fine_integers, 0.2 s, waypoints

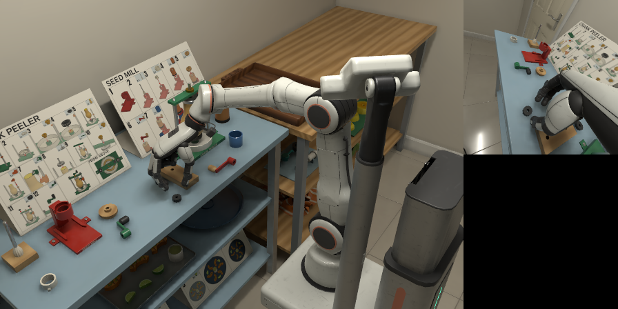R 558 130 58, -10 10 -99, 65 76 1, 39, tips 22 36 177, 34 97 178, 9 97 177, -14 57 94, -30 56 85. Base. Camera -325 853 985, 53 -60 -59, -77 -64 -4
55820,12987,5779,-10480,-28269,-905,3922,2151,3612,17701,3383,9661,17786,893,9666,17746,-1409,5725,9393,-3047,5576,8454,0,0,0

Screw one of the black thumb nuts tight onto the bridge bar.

54636,13921,3911,-10488,-28294,-918,3989,2164,3613,17706,3383,9683,17791,891,9688,17754,-1419,5750,9402,-2985,5571,8514,0,4,-1
